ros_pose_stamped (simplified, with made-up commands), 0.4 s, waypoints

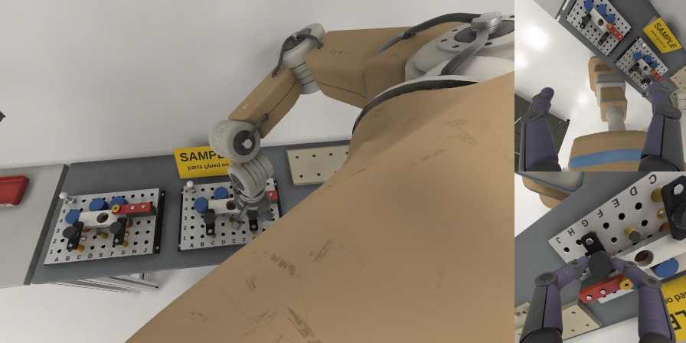R 217 -215 89, 0 0 -100, 97 25 0, 26, tips 0 -21 146, 0 21 147. L 402 77 527, 0 0 -100, 0 -100 0, 126, tips 0 75 146, 0 -74 147. Base. Head -49 60. Camera 59 -52 722, 33 -37 -87, -75 -66 0
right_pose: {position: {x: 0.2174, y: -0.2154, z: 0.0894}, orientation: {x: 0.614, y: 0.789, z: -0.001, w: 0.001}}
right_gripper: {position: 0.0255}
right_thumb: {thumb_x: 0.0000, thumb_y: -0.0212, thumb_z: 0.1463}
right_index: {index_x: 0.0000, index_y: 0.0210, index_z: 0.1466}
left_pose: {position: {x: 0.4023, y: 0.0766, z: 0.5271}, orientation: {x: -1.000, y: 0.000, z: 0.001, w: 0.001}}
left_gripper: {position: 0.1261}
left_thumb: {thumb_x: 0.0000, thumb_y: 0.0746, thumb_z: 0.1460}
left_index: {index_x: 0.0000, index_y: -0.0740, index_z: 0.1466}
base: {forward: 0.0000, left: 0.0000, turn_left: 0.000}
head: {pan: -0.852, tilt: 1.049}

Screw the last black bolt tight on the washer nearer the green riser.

right_pose: {position: {x: 0.2180, y: -0.2151, z: 0.0898}, orientation: {x: 0.266, y: 0.964, z: -0.002, w: 0.000}}
right_gripper: {position: 0.0377}
right_thumb: {thumb_x: 0.0000, thumb_y: -0.0284, thumb_z: 0.1465}
right_index: {index_x: 0.0000, index_y: 0.0282, index_z: 0.1469}
left_pose: {position: {x: 0.4022, y: 0.0765, z: 0.5271}, orientation: {x: -1.000, y: 0.000, z: 0.001, w: 0.001}}
base: {forward: 0.0003, left: 0.0000, turn_left: 0.001}
